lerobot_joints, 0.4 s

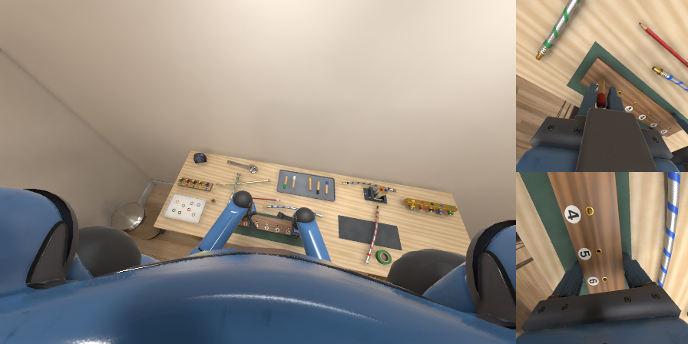R joints -13 -20 102 0 -83 110, 296 -166 20, 0 0 -100, 99 -13 0, 70. L joints -29 -11 105 0 -94 48, 328 79 74, 0 0 -100, 33 -94 0, 24. Torso joints 830. Base. Camera 96 5 920, 50 3 -86, 7 -100 0
{"right_j1.pos": -12.9, "right_j2.pos": -19.8, "right_j3.pos": 102.5, "right_j4.pos": 0.0, "right_j5.pos": -82.7, "right_j6.pos": 110.3, "right_grip.pos": 74, "left_j1.pos": -28.9, "left_j2.pos": -11.3, "left_j3.pos": 105.5, "left_j4.pos": -0.1, "left_j5.pos": -94.4, "left_j6.pos": 48.5, "left_grip.pos": 25, "t1.pos": 830.3, "forward.pos": 0.0, "left.pos": 0.0, "turn_left.pos": 0.0}

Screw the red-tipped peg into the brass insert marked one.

{"right_j1.pos": -12.8, "right_j2.pos": -19.8, "right_j3.pos": 101.9, "right_j4.pos": 0.0, "right_j5.pos": -82.1, "right_j6.pos": 110.5, "right_grip.pos": 61, "left_j1.pos": -28.7, "left_j2.pos": -11.2, "left_j3.pos": 105.4, "left_j4.pos": 0.1, "left_j5.pos": -94.5, "left_j6.pos": 99.5, "left_grip.pos": 25, "t1.pos": 830.0, "forward.pos": 0.1, "left.pos": 0.1, "turn_left.pos": 0.0}
